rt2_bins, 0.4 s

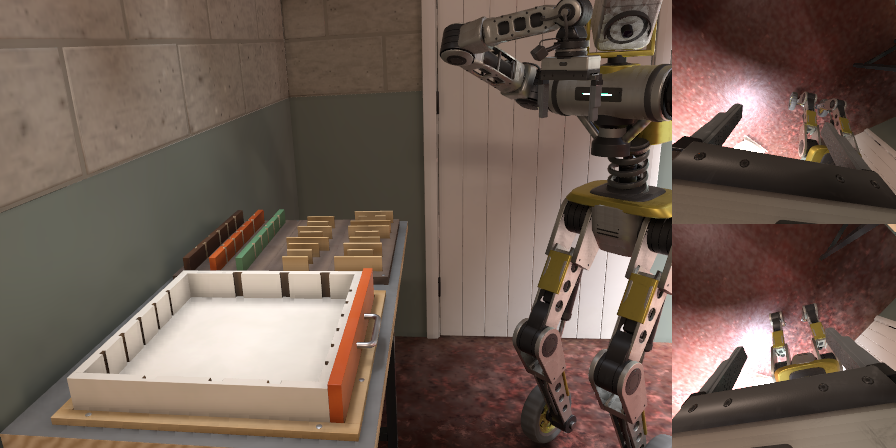R 276 33 282, 0 0 -100, 0 -100 0, 110. L 288 356 328, 0 0 -100, 0 -100 0, 110. Base. Camera 1407 784 455, -53 -79 -30, -82 57 -6

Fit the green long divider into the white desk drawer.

0 128 128 128 128 128 128 0 127 129 128 128 128 128 0 192 131 144
